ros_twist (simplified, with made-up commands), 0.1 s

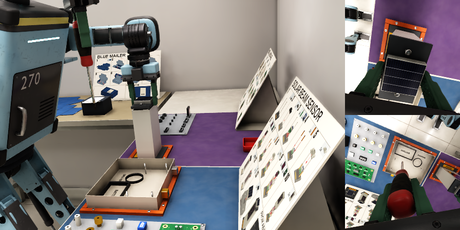R 384 -228 401, 2 1 -100, -57 82 0, 29. L 419 58 186, 1 1 -100, 100 -1 1, 59. Base. Camera 723 -927 428, -21 94 -28, 98 19 -9

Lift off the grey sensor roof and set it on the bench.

right_twist: {linear: {x: 0.000, y: 0.000, z: 0.000}, angular: {x: 0.00, y: 0.00, z: 0.00}}
right_gripper: {position: 0.000}
left_twist: {linear: {x: 0.000, y: 0.000, z: 0.010}, angular: {x: 0.00, y: 0.00, z: 0.00}}
left_gripper: {position: 0.056}
cmd_vel: {linear: {x: 0.000, y: 0.000}, angular: {z: 0.00}}
